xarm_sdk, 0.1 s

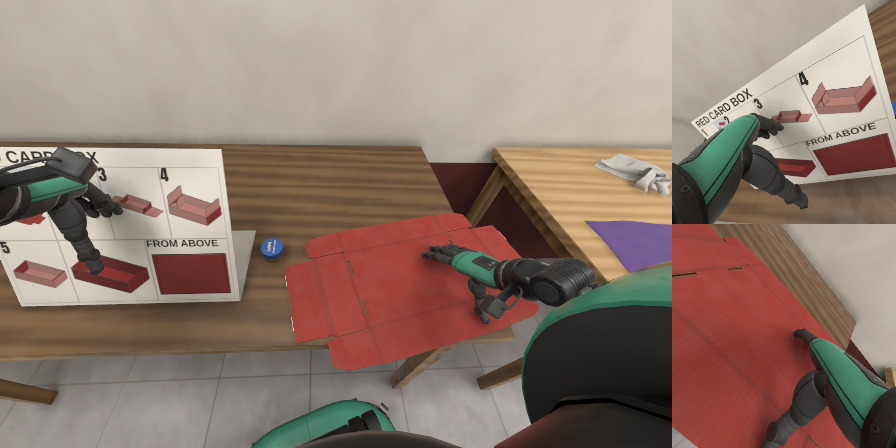R 285 -386 795, 0 -2 -100, 99 11 0, 96, tips 14 -37 105, 26 139 101, -7 148 107, -18 140 102, -31 125 83. L 478 214 989, 0 0 -100, -100 0 0, 96, tips 15 12 123, 21 -106 124, 4 -106 125, -13 -107 122, -28 -104 102. Base. Head -20 42. Camera 126 -28 1306, 62 -25 -74, -34 -94 4
right.set_servo_cartesian([285.1, -386.4, 795.3, 179.9, 1.0, 96.3])
right.set_gripper_position(850)
right.move_thumb(13.9, -37.0, 105.0)
right.move_index(26.0, 139.2, 101.2)
right.move_middle(-7.1, 148.2, 106.5)
right.move_ring(-18.5, 140.4, 102.5)
right.move_little(-30.7, 124.9, 83.4)
left.set_servo_cartesian([478.0, 214.0, 988.7, -180.0, -0.1, -90.0])
left.set_gripper_position(850)
left.move_thumb(15.1, 12.0, 123.1)
left.move_index(21.1, -105.7, 124.2)
left.move_middle(4.0, -106.2, 125.3)
left.move_ring(-12.5, -106.9, 121.5)
left.move_little(-28.1, -104.4, 102.2)
base.move(0.0, 0.0, 0.0)
head.move(-20.0, 42.0)

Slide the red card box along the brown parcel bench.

right.set_servo_cartesian([282.7, -386.5, 798.4, 180.7, 0.7, 96.7])
right.move_thumb(14.9, -36.7, 105.0)
right.move_index(26.0, 139.7, 100.7)
right.move_middle(-6.2, 141.0, 113.2)
right.move_ring(-17.5, 140.9, 102.0)
right.move_little(-30.6, 124.6, 83.9)
left.set_servo_cartesian([478.4, 213.7, 988.6, -180.0, -0.1, -90.0])
